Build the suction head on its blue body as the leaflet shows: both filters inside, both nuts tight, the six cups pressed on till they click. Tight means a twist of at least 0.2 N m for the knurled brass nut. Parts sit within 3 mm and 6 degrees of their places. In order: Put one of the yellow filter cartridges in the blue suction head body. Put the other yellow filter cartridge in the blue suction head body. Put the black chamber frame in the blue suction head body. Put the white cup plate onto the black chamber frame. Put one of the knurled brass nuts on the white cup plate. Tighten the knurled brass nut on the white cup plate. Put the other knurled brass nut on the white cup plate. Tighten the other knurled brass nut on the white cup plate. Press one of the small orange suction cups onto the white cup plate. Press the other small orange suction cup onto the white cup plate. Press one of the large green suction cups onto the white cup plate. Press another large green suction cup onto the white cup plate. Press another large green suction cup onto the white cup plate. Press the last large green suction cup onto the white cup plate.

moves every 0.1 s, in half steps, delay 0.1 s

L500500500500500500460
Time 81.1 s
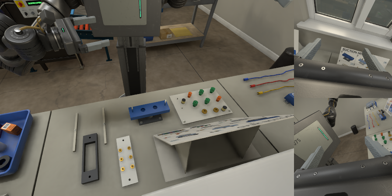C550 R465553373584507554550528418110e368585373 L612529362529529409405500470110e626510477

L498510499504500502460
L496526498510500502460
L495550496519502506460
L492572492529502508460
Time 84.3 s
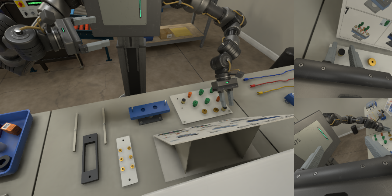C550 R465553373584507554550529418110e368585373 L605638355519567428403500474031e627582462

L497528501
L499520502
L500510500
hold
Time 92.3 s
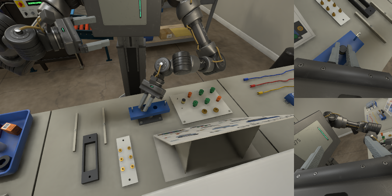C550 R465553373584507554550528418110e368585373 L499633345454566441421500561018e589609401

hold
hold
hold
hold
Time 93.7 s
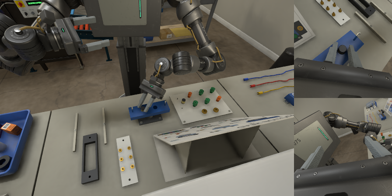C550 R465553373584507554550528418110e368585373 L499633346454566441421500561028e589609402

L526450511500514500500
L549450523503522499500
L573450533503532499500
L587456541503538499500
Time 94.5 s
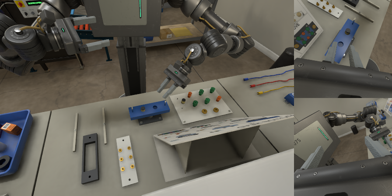C550 R465553373584507554550529418110e368585373 L523618357438568461447500585031e616587410

L605540540
L599554538
L589562535
L576562530
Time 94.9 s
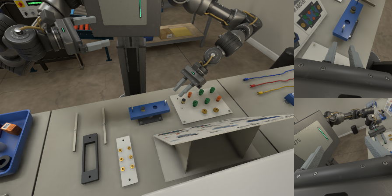C550 R465553373584507554550528418110e368585373 L543626365436568464451499587031e629576432

L552554520
L528544510
L507524503
hold
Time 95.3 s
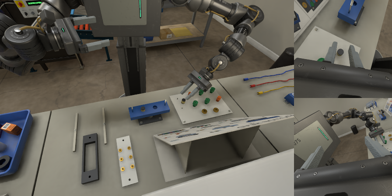C550 R465553373584507554550529418110e368585373 L552636368436568464451499587031e632570441

L500500500
hold
hold
L501510498498500499500
L501522498
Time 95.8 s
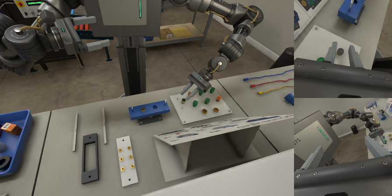C550 R465553373584507554550528418110e368585373 L552636368436568464451499587031e632571442

L500532500
L500534500
L500530500
L500520500
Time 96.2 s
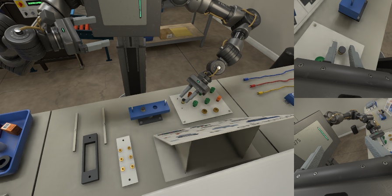C550 R465553373584507554550529418110e368585373 L552642368436568464451500587031e631574442

L500510500
L500504500500498500500
hold
L499498502500500500469
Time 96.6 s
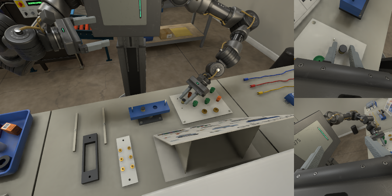C550 R465553373584507554550529418110e368585373 L552644368436568463450500587031e630576442

hold
hold
hold
hold
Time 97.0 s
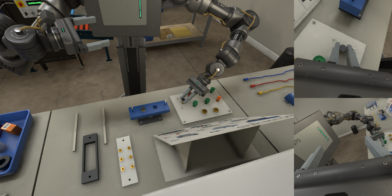C550 R465553373584507554550529418110e368585373 L552644368436568463450500587018e630576442

hold
L494482498
L488462493
L471436486
L455418479
L439406474
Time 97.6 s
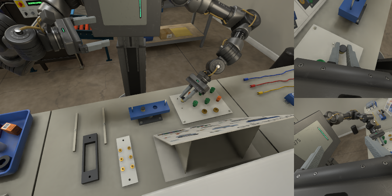C550 R465553373584507554550529418110e368585373 L550638367436568463450500587018e630574440

L431406469
L420420464
L410440460
L403478457
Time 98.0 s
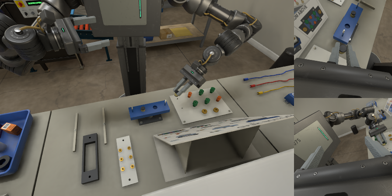C550 R465553373584507554550528418110e368585373 L537620361436568463450500587018e627578428

L402514454
L410544460
L429554468
L458550482
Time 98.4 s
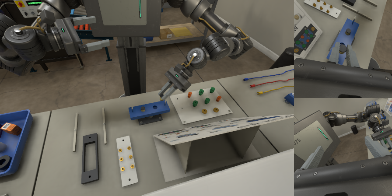C550 R465554373584507554550529418110e368585373 L518621352436568464451500587018e613590409

L481540494500500500500
L496522500
L502508501
hold
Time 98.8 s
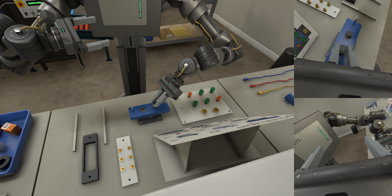C550 R465553373584507554550528418110e368585373 L512629350436568464451500587018e607596407

hold
hold
L500502500
hold
L502506501
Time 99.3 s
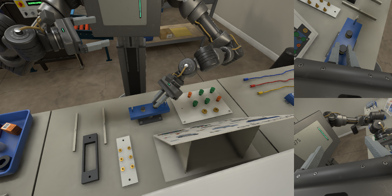C550 R465554373584507554550529418110e368585373 L513629350436568464451500587018e607596407

L502508501
L500510500
L500510500
L500512500
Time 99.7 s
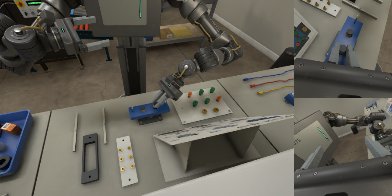C550 R465553373584507554550529418110e368585373 L513630350436568464451500587018e607597408

L500512500
L500510500
L500508500
L500506500
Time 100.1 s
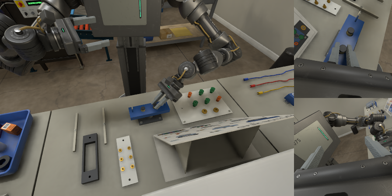C550 R465553373584507554550529418110e368585373 L513632350436568464451500587018e607598409

L500504500
L500506500
L500508500
L500500500
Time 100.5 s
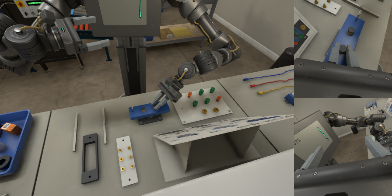C550 R465553373584507554550528418110e368585373 L513633350436568464451500587018e607599410

hold
hold
hold
hold
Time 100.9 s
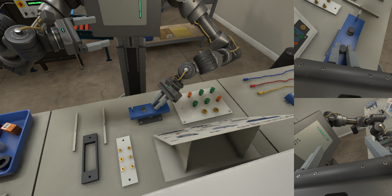C550 R465554373584507554550529418110e368585373 L513633350436568464451500587018e607599410

hold
L500500500500500500510
hold
hold
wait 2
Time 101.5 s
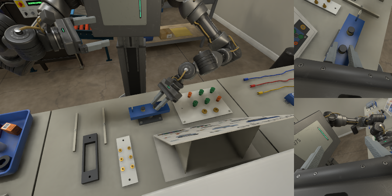C550 R465553373584507554550529418110e368585373 L513633350436568464451500587028e607599410

hold
R499510491499506502464 L500484500
R498522480500512506500 L504466502500496500500
R494538463500522511500 L524452499500488500500
R491550449501530513500 L546450498500480500500
R491560440500536515500 L569450496499472502500
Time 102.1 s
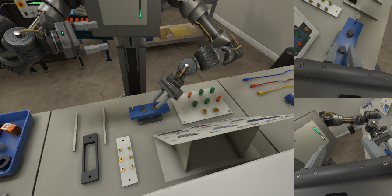C550 R465557369588510547543530415090e366585375 L514628350437568462448500585028e608596408

R492566438499538517500 L584456496497466501500
R490566435499538519500 L599468496497464501500
R489566434499538519500 L607482498497464501500
R487566434499540519500 L607500498499464502500
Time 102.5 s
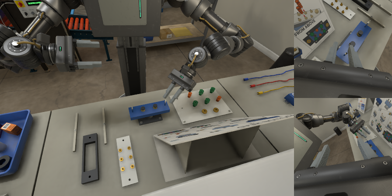C550 R463569358595520525518533407074e360587380 L530619349446567449431501573028e618587416

R488566436499540519500 L598514498499464502500
R488564436499540517500 L592524498497464501500
R487566434499538517500 L590530497497462501500
R484566435499538517500 L586534497497464501500
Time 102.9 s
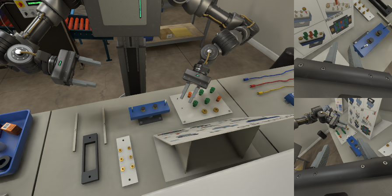C550 R461582345595532500489533406074e357589384 L549621349459566437416500554028e627579432

R484566435499538519500 L579536499497468501500
R484566435499540519500 L561530500497476501500
R483566437499540519500 L544522499497482501500
R483564437499540517500 L522510499
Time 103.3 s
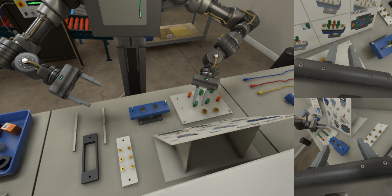C550 R457595332588543477462530412074e357591386 L564627349473565429406500535028e630576442

R483562438499538517500
R482562440499538517500 L500500500
R483560443499538519500
R484556445499540519500
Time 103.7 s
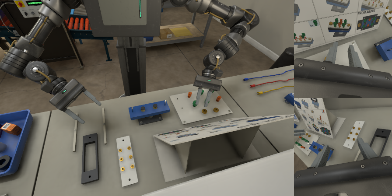C550 R454607320573552456438524425074e360595386 L567629349476564427405500531028e631575444

R484554450499538517500e536528496
R485552454499538517500
R484552456499538517500
R485552459497538518500
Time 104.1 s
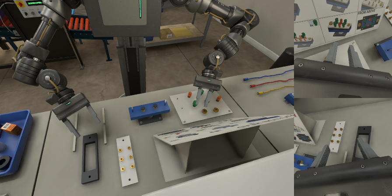C550 R451618310554559440419515443074e366600385 L567629349476564427405500531028e630575444

R485556459497536516500
R486570457498534514500
R485578459499530513500
R490570472500522511500
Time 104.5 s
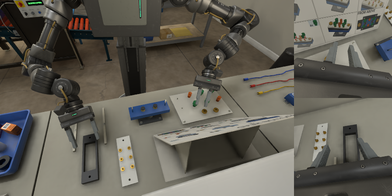C550 R447630302531563429407505464074e373605385 L567629349476564427405500532028e631575444

R495546487500514506500
R501522498
hold
R500500500
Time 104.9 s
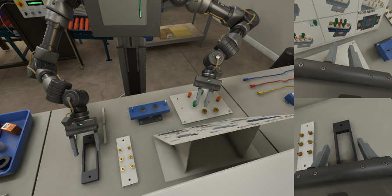C550 R446640298520565427403500474074e376608386 L567629348476564427405500532028e631575444

hold
hold
hold
R500510500499500502500
R498522499497502501500
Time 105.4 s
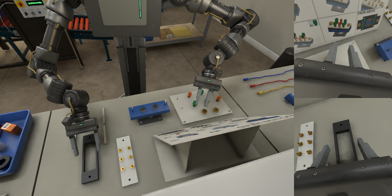C550 R446640298520565426403500474074e376608386 L567629349476564427405500532028e631575444

R498534499
R499536502
R499530502
R499520502
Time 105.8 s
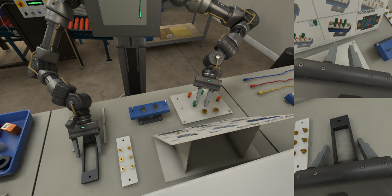C550 R446646298519564425403500475074e376609387 L567629349476564427405500532028e631575444

R500510500
hold
hold
R500498500500500500460
R500498500500500500460
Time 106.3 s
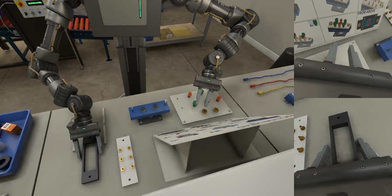C550 R446648298519564425403500475074e376609388 L567629349476564427405500532028e631575444

R500500500500500500460
R500500500500500500460
R500500500500500500490
R500500500500500500490
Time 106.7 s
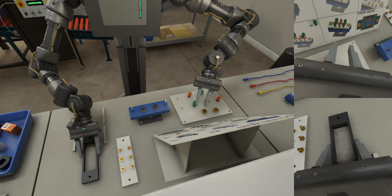C550 R446648298519564425403500475059e376609388 L567629349476564427405500532028e631575444

R500500500500500500490
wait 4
R504484506500496500500
R509468515500490500500
R520454526500482500500
R526452535500472500500
R530454541500466500500
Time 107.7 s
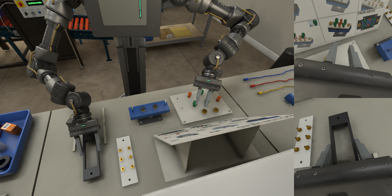C550 R447643300523564427405499469059e374608388 L567629348476564427405500532028e631575444

R530458543500460500500
R533460546500458500500
R532458548500458500500
R537454552500458500500
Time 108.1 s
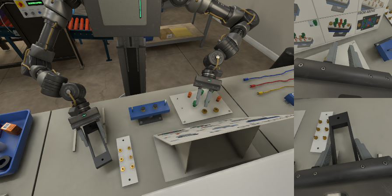C550 R453635309541564435415499447059e370604386 L567629349476564427405500532028e630575444

R537452557502456501500
R539454558503456499500
R540458560501458498500
R540464560501458498500
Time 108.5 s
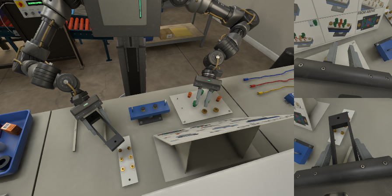C550 R460626319557564449434499425059e367598383 L567629349476564427405500532028e630575444

R539466562500458500500
R540468565500456500500
R544472571500456500500
R545478573500458500500
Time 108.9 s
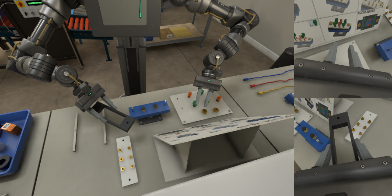C550 R468620331569564467457499410059e367594379 L567629349476564427405500532028e631575444

R544484575502458501500
R544488575500456500500
R542494574501456498500
R540498571501458498500
